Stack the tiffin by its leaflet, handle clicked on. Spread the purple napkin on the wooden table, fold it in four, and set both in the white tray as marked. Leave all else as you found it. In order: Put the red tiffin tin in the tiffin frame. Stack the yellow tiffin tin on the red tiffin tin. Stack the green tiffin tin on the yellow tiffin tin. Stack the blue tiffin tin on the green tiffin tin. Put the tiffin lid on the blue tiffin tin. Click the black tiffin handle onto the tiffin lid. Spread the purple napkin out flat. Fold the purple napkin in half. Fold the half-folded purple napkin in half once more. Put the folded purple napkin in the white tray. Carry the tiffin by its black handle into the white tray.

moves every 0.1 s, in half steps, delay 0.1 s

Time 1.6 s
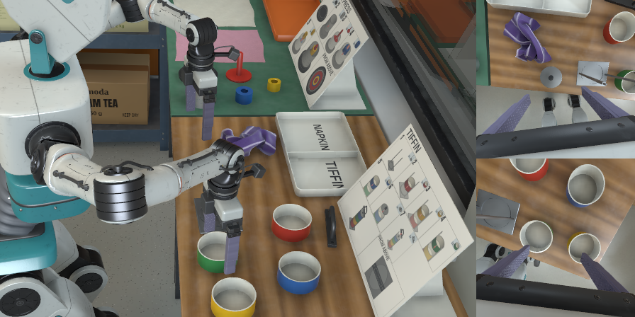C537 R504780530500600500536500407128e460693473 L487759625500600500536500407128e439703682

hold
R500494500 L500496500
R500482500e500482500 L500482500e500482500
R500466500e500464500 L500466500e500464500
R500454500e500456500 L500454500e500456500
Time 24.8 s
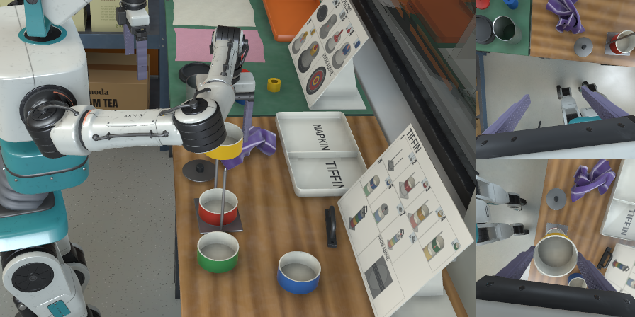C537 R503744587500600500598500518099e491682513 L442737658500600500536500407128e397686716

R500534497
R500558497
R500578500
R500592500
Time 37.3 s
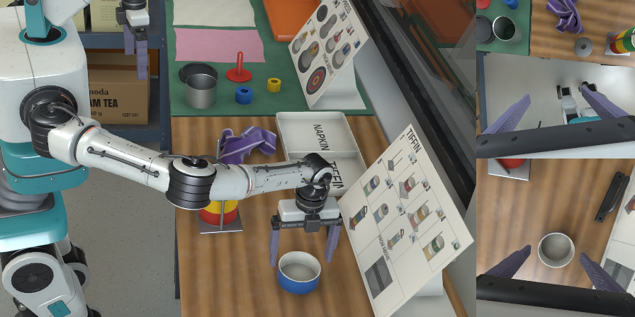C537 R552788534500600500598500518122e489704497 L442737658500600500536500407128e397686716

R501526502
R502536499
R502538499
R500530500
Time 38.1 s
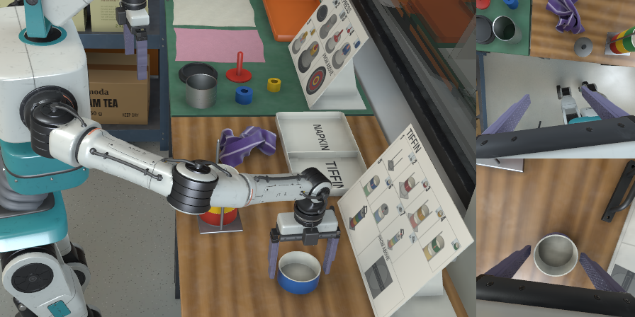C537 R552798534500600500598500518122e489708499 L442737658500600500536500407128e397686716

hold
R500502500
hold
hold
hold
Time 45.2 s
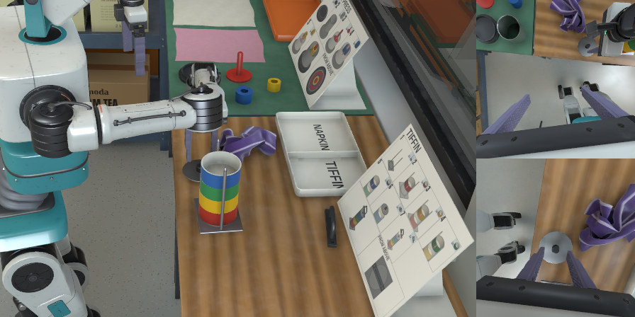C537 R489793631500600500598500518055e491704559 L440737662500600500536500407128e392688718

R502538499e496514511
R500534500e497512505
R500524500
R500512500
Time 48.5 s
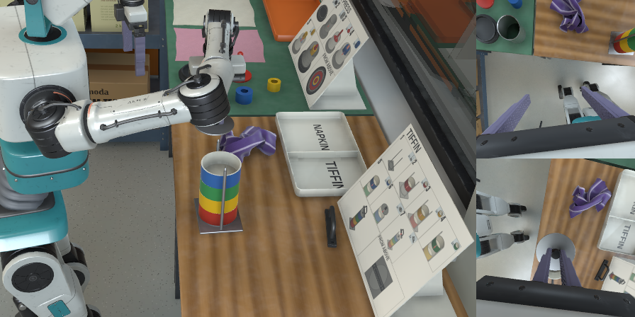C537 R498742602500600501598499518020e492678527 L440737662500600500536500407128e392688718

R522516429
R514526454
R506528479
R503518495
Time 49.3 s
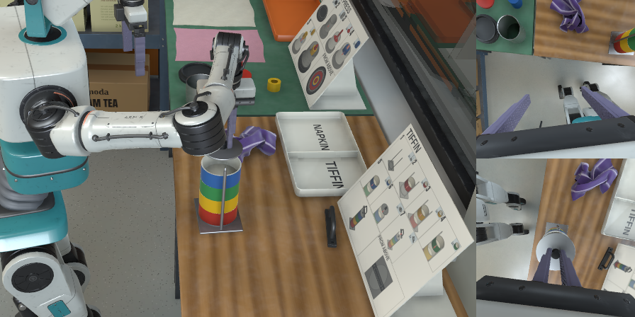C537 R503747586500600500598500518020e491683512 L440737662500600500536500407128e392688718

R498532501e503510500
R500544500e503512500
R500548500
R500540500
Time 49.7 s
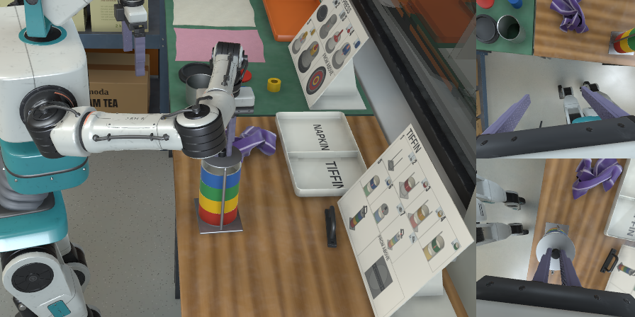C537 R503756586500600500598500518020e492686512 L440737662500600500536500407128e392688718

R500524500
R500510500
hold
hold
R500504500500500500525
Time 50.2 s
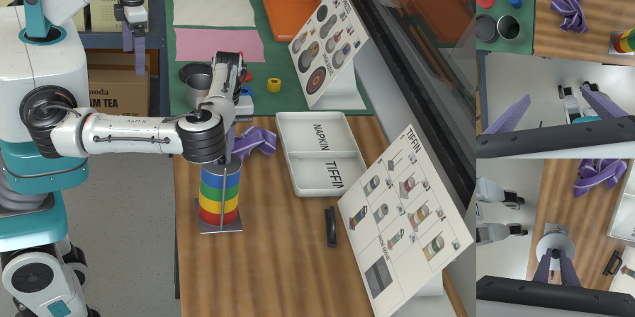C537 R503759586500600500598500518020e492687512 L440737662500600500536500407128e392688718

hold
hold
hold
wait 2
R500490500
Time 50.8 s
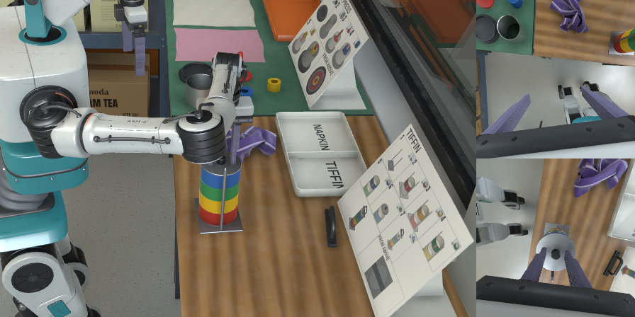C537 R503760586500600500598500518045e492688512 L440737662500600500536500407128e392688718

R502474499
R508454494
R520438486500504500500
R542440472500508500505
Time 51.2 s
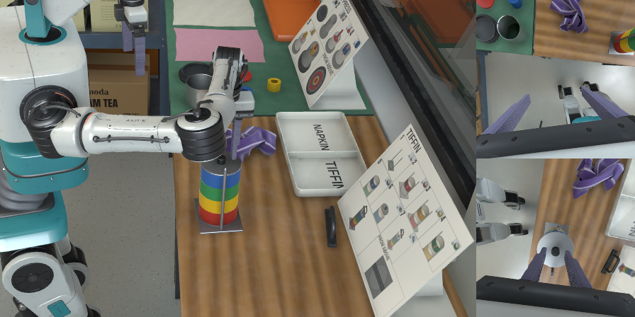C537 R504752585500600500599500517045e491684511 L440737662500600500536500407128e392688718

R565460456500512500500e490486479
R580488446500514500500e493496480
R586514443500514500500
R578540447499514498500 L500500500
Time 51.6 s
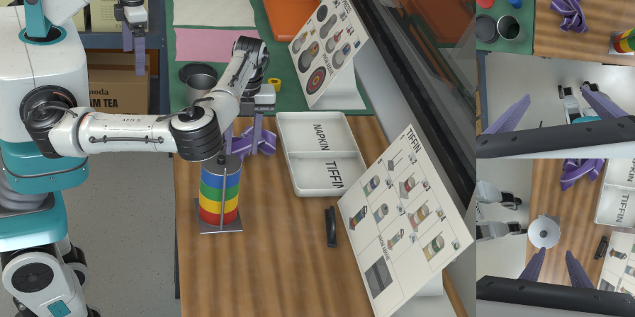C537 R517745577500600500600500509050e490683507 L440737662500600500536500407128e392688718

R566566455499512498500
R551584467499510498500
R536596478499506498500e505538496
R523600483499504498500e504538499
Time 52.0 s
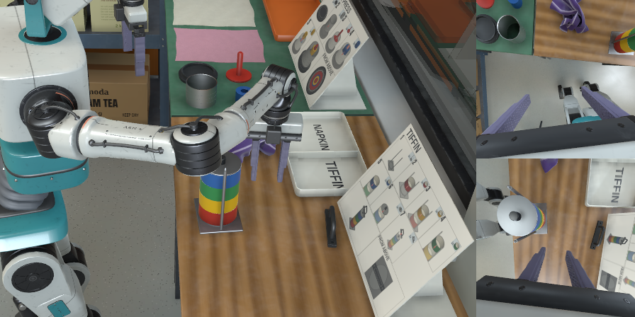C537 R531758567500600500600500500050e491690505 L440737662500600500536500407128e392688718

R514598491e503538500
R506582498e503530503
R504558499
R500534500
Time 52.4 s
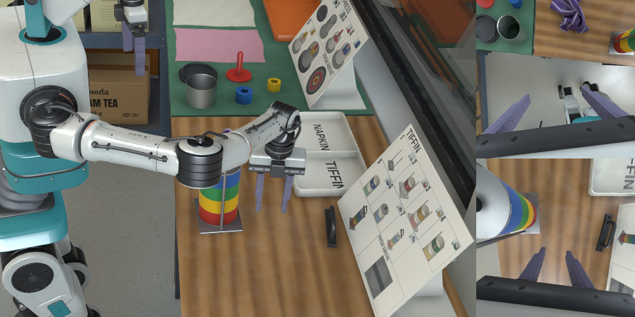C537 R535779565500600499600500498050e492698505 L440737662500600500536500407128e392688718

hold
hold
hold
hold
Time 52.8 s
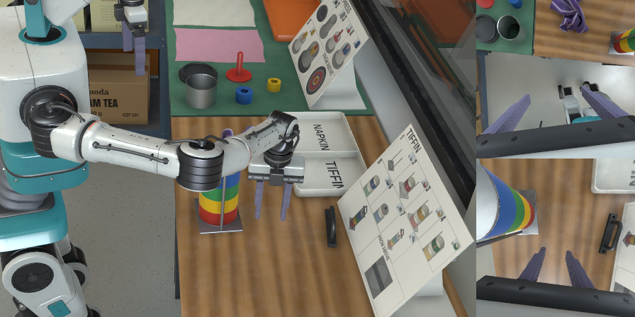C537 R535783565500600499600500498050e492700506 L440737662500600500536500407128e392688718

B501500500
R500500500 B509500502
B524500506
B539500510
B549501512
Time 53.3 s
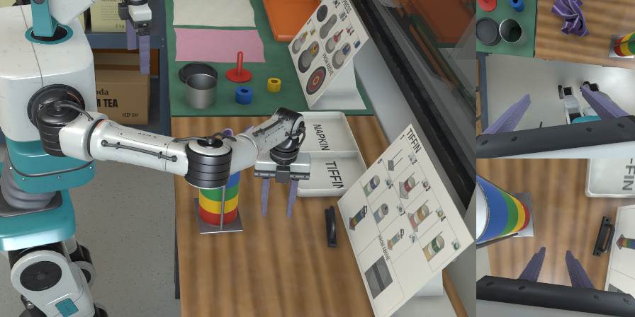C537 R541783569501600500600499500050e497700508 L445737665500600500537500407128e396688719

B552501512
B549500511
B539500509
B524500506
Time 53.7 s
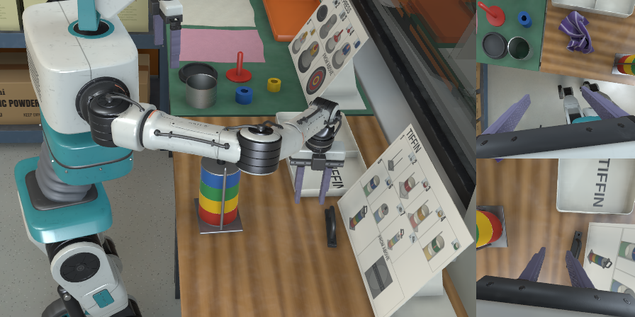C537 R564784584500600499600500503050e524700523 L465737677500600500540500409128e414688729

hold
hold
hold
hold
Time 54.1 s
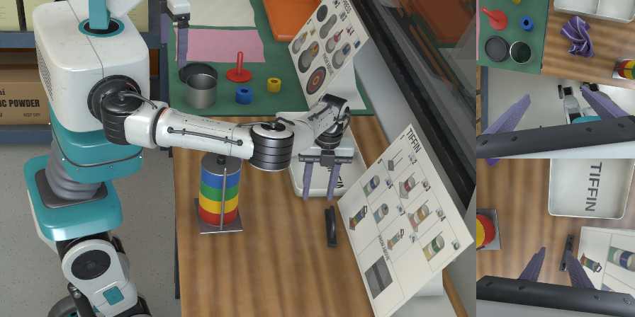C537 R565783585500600499600500504050e526700524 L465737678500600500541500409128e415688730

hold
hold
hold
R509498495500502500500
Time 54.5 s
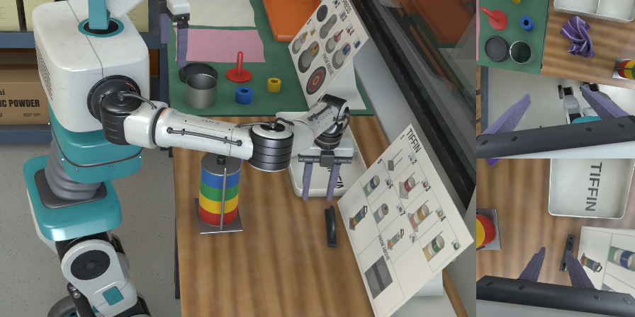C537 R565783585500600499600500504050e526700524 L465737678500600500541500409128e415688730

R521498488500504500500
R534500479500506500500
R543506474500508500500
R539522478500508500500
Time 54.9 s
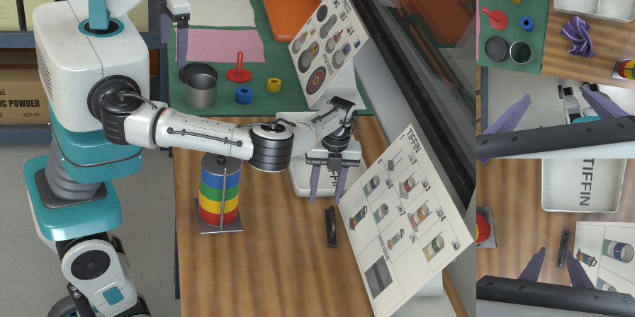C537 R572783581500600500600500499050e526701525 L466737678500600500541500409128e415688730

R528536484500506500500
R515536490
R507526496
R502514499502500499500
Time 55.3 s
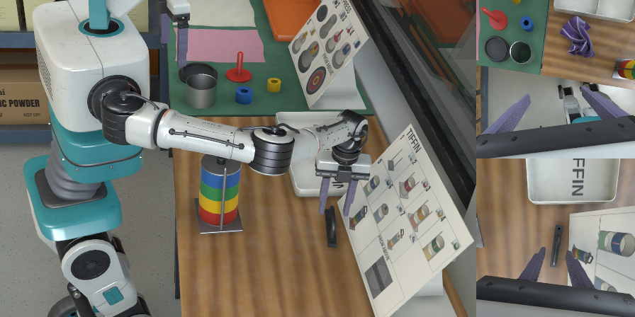C537 R576791579500600500600500497050e527705526 L466737678500600500541500409128e415688730

hold
R500500500
hold
R500502500
R500510500
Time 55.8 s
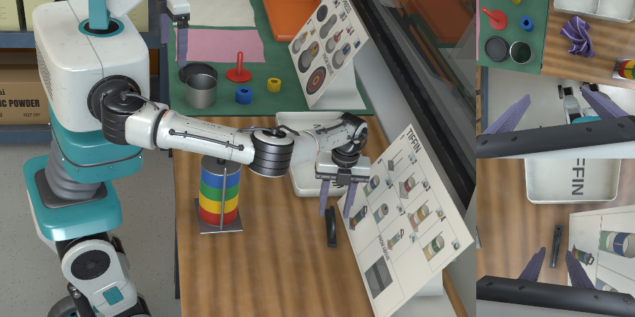C537 R577791579500600500600500497050e526705526 L466737678500600500541500409128e415688730

R500520500
R500532500
R500538500
R500534500e501512507
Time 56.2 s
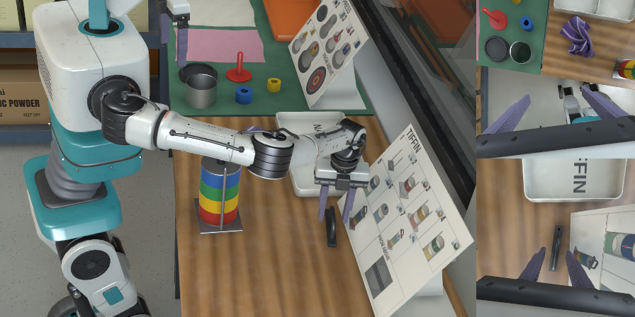C537 R576798579500600500600500497050e527708527 L466737678500600500541500409128e415688730

R500524500e503502510
R500512500e502500506
Re501502502
hold
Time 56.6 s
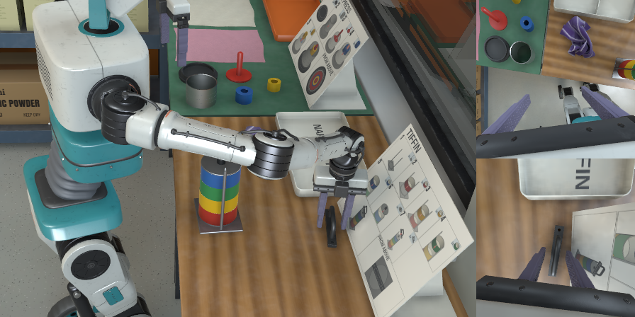C537 R576801579500600500600500497050e527709528 L466737678500600500541500409128e415688730

R500500500500500500460
R500502500500500500460
R500502500500500500460
hold
R500500500500500500460
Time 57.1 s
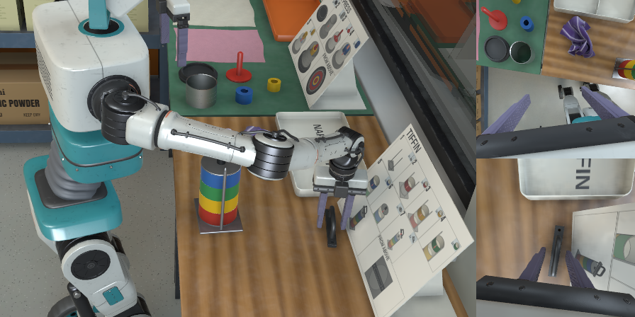C537 R576801579500600500600500497040e527709528 L466737678500600500541500409128e415688730

hold
hold
hold
hold
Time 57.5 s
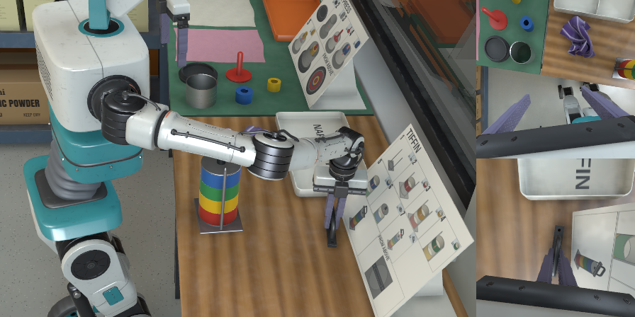C537 R576801579500600500600500497011e527709528 L466737678500600500541500409128e415688730

hold
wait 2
R500484500
R497466500
R483442501500498500500
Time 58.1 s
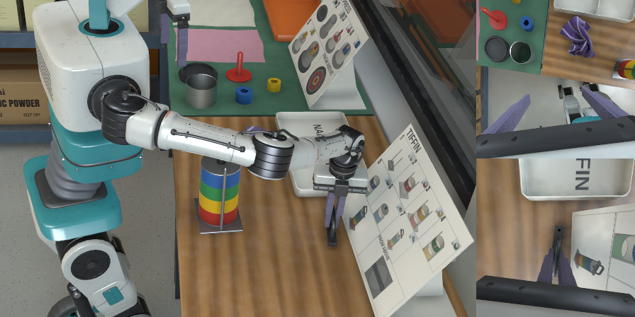C537 R576798579500600500600500497011e527707527 L466737678500600500541500409128e415688730

R463426503
R444422505500496500500
R428428508500494503500
R417434510500492503500e485464463
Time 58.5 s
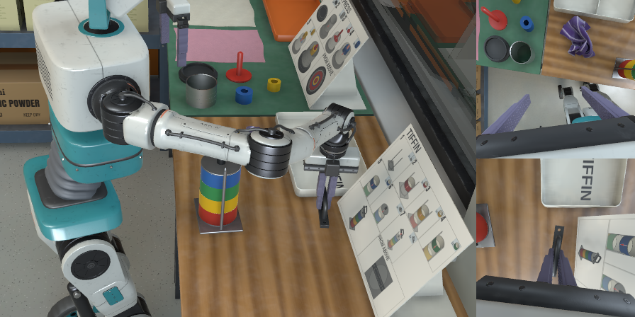C537 R565782580501600500600499500011e524700518 L466737678500600500541500409128e415688730

R411440509500492503500e484468466
R408442509500492503500e484472469
R408444509500494503500
R408444509500494503500
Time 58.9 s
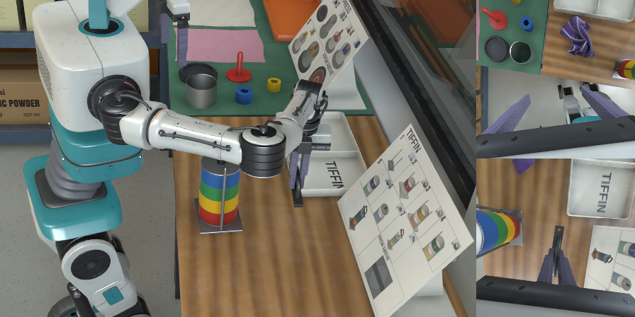C537 R548770582501600501600499505011e521695512 L466737678500600500541500409128e415688730

R408444509500492503500
R408442509497492503500
R411442509497492503500
R410444511500492503500e495466507
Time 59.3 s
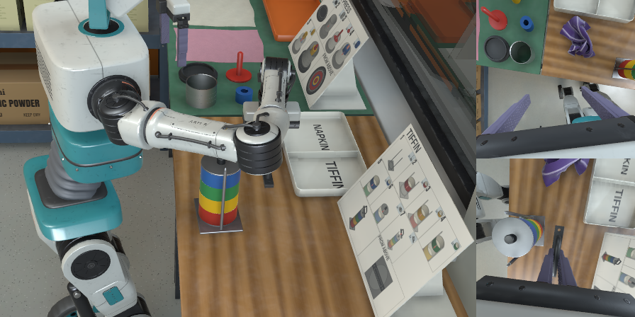C537 R528757584501600500599499510011e519690509 L466737678500600500541500409128e415688730

R408446509500492503500
R414454510500494503500
R422466510500494503500
R445486507
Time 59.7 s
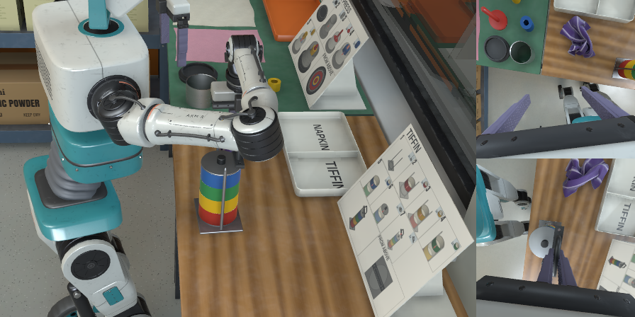C537 R509747586501600500599499515011e518683511 L466737678500600500541500409128e415688730

R466502503500496503500
R483506501
hold
hold
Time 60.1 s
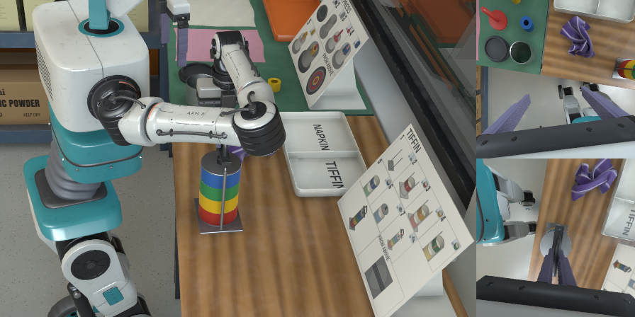C537 R503746586500600500598500518011e519681513 L466737678500600500541500409128e415688730

hold
R500514500
R500526500
R500526500
R500520500
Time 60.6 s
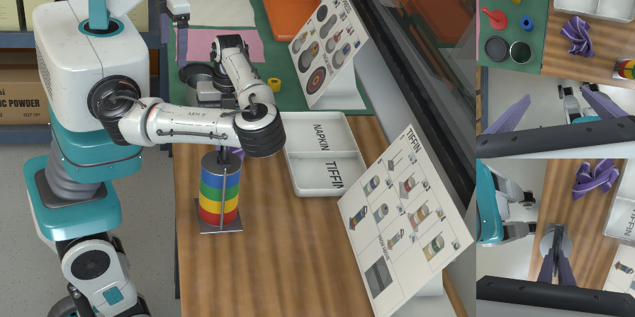C537 R503749586500600500598500518011e519683513 L466737678500600500541500409128e415688730

R499512498
hold
R500502500
hold
R500504500
R500510500
R500518500e500500500
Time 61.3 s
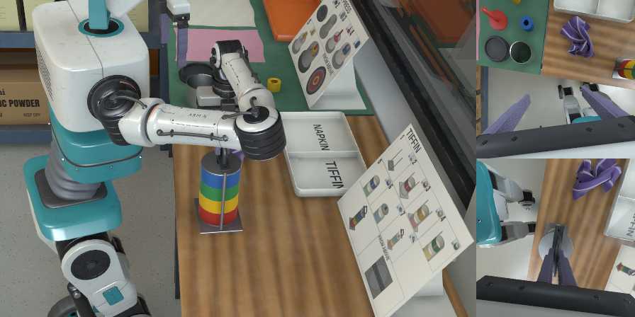C537 R503752586500600500598500518011e520684513 L466737678500600500541500409128e415688730

R500526500
R499534498
R499532498
hold
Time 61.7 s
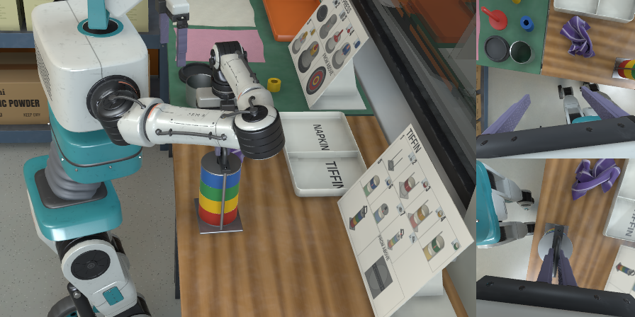C537 R503753587500600501598499518011e519684513 L465737678500600500541500409128e415688730

R499518498
R499506498
R499494498
R499484498
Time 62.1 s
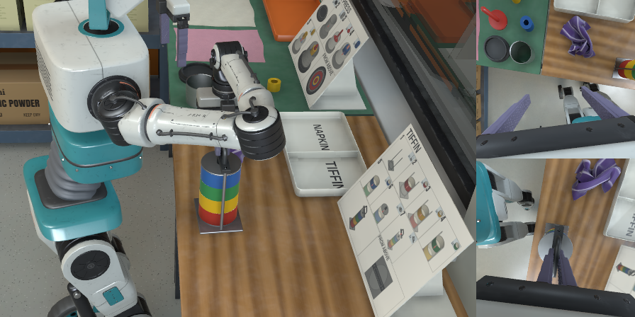C537 R503753586500600501598500518011e519684513 L466737678500600500541500409128e415688730

R499482498
hold
hold
hold
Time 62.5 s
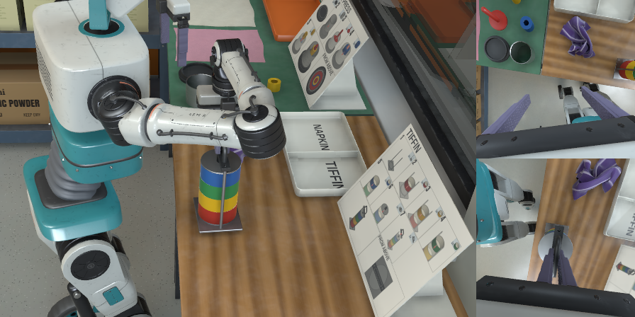C537 R503751586500600500598500518011e519683513 L466737678500600500541500409128e415688730

hold
R498500501
R500506500500500500529
R500504500
hold
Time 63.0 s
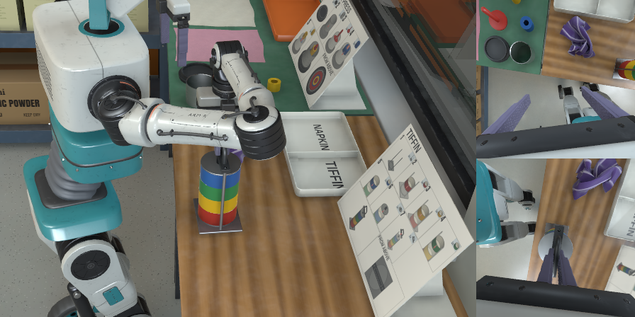C537 R503752586500600500598500518011e519684513 L466737678500600500541500409128e415688730

hold
hold
hold
R500500500
R500486500
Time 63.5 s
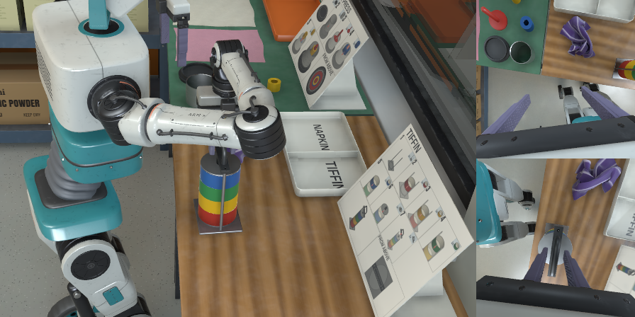C537 R503752586500600500598500518040e519683513 L466737678500600500541500409128e415688730

R500464500
R500438503
R504418507500498500500e491460508
R512424524500494500500
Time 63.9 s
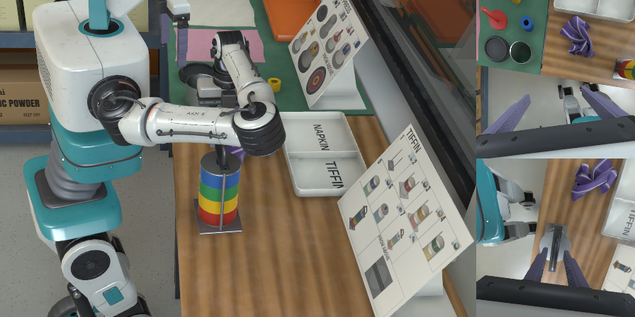C537 R503744587500600500598500518040e519680513 L466737678500600500541500409128e415688730

R520446543500490500504
R531484565500484500500
R540518579500478497500
R542542585500478497500
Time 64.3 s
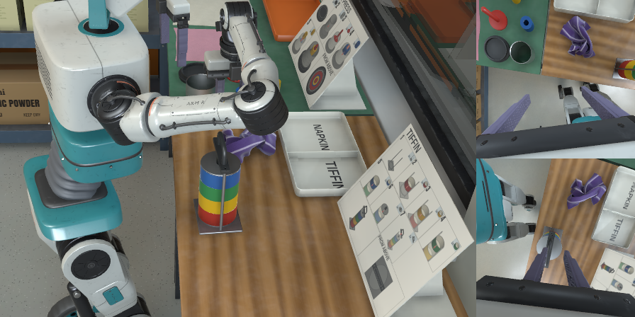C537 R507732596500600500597500526044e520674522 L466737678500600500541500409128e415688730

R542554585503478497500e521518574
R544558586503478497500
R544558586503478497500
R542558585503478497500
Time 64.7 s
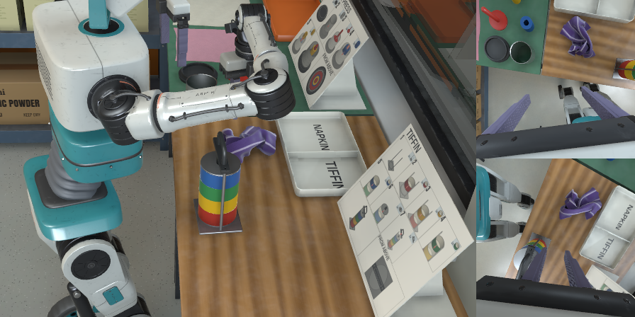C537 R517742614501600501591499542044e525678539 L466737678500600500541500409128e415688730

R542558585503478497500
R545558585502478496500
R545560585503478495500e495534578
R541564580503478495500e489532574
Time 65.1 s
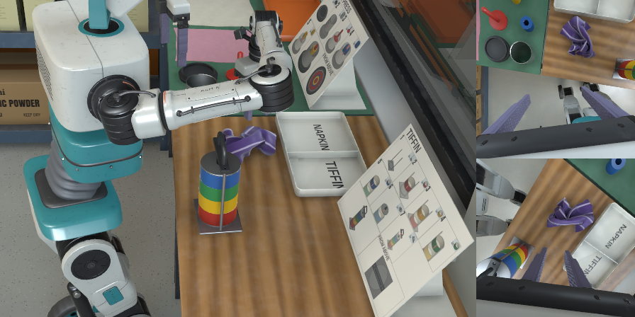C537 R526755633501600501583499556044e526686557 L466737678500600500541500409128e415688730

R538570576503480497500
R534582565503482497500
R528592552503486497500
R520596536502490496500
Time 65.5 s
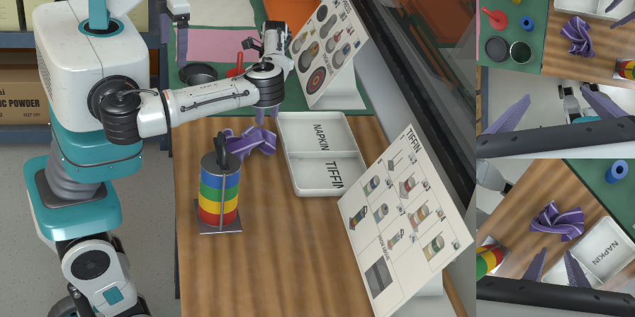C537 R535772651502600502572497569044e522699576 L466737678500600500541500409128e415688730

R512594521
R506574510503498497500e493536514
R503550503
R502524499
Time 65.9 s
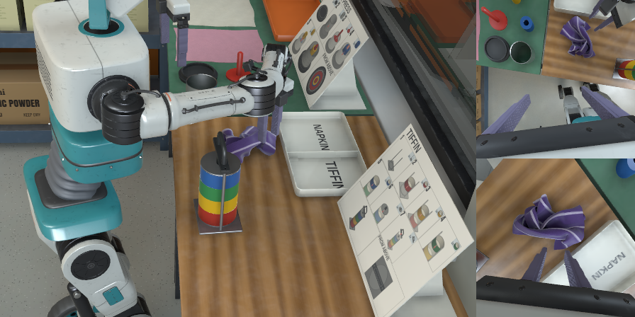C537 R537789655503600503570496572044e520706581 L466737678500600500541500409128e415688730

hold
hold
hold
R500508500500500500497
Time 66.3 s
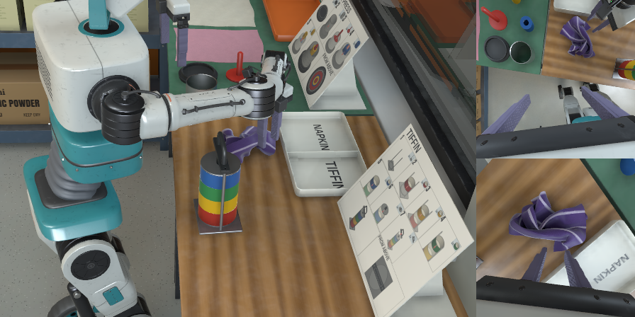C537 R537792655503600504570495572044e520708580 L466737678500600500541500409128e415688730

R500518500
R500530503
R500538503
R500540503
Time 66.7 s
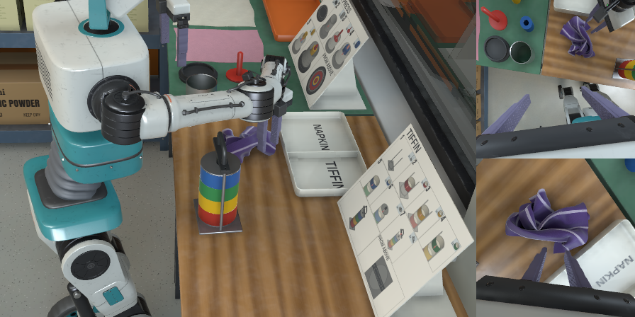C537 R537798655503600503570495572041e519712581 L466737678500600500541500409128e415688730

R501536502
R503526500
R500518500500500500487
R501508502
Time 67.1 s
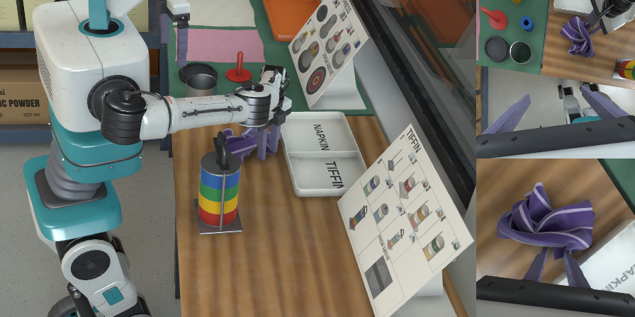C537 R537804655503600503570495572028e518715583 L466737678500600500541500409128e415688730

R501504502500500500486
R504504505
R505504506500500500493
R506504508500500500493
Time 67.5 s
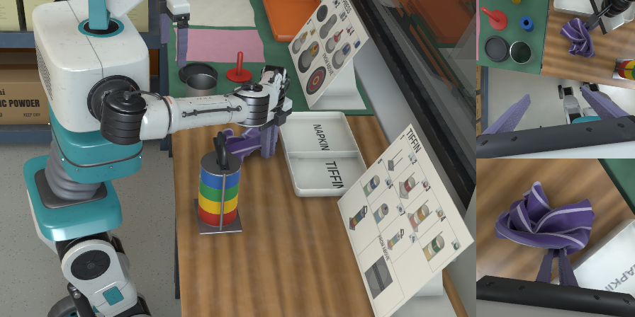C537 R538804656503600504570495572004e517716584 L466737678500600500541500409128e415688730

R505504506
R504504505
R501504502500500500495
hold
